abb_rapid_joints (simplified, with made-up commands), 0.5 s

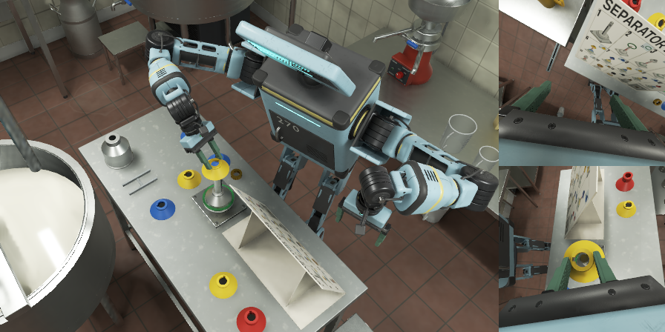R joints 130 60 -102 123 -59 59 -32, 392 -149 245, 0 57 -82, 100 -1 -1, 43. L joints 151 68 -105 113 114 -107 46, 380 361 333, 0 0 -100, 0 -100 0, 110. Torso joints 467. Base. Camera 1051 489 1411, -49 -36 -79, -61 79 1
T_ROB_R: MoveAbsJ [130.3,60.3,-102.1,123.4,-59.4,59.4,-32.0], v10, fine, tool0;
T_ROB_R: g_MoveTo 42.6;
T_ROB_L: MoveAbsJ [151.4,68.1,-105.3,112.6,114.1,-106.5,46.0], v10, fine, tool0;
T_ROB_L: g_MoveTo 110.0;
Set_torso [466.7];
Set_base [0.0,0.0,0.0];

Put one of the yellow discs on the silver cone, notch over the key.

T_ROB_R: MoveAbsJ [129.7,59.2,-103.5,123.4,-60.4,57.0,-31.3], v20, fine, tool0;
T_ROB_R: g_MoveTo 29.8;
T_ROB_L: MoveAbsJ [151.1,68.2,-105.5,112.7,114.0,-106.3,45.9], v10, fine, tool0;
Set_torso [468.0];
